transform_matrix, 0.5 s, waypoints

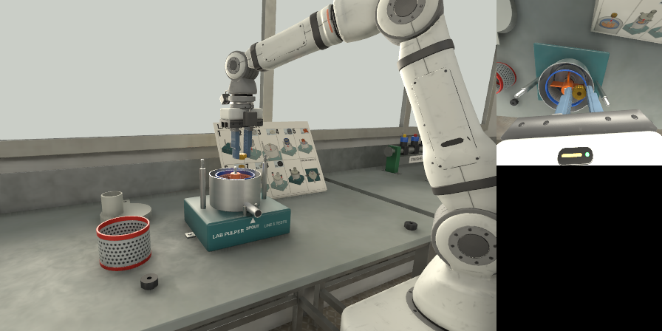R 517 224 200, 1 -1 -100, 20 -98 1, 27. Camera -162 568 332, 86 -46 -21, -47 -88 2
matrix: 0.979 0.202 0.008 0.517 0.202 -0.979 -0.007 0.224 0.007 0.009 -1.000 0.200; gripper: 0.027

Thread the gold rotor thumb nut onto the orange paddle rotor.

matrix: 0.956 0.294 0.005 0.495 0.294 -0.956 -0.002 0.253 0.004 0.003 -1.000 0.190; gripper: 0.019
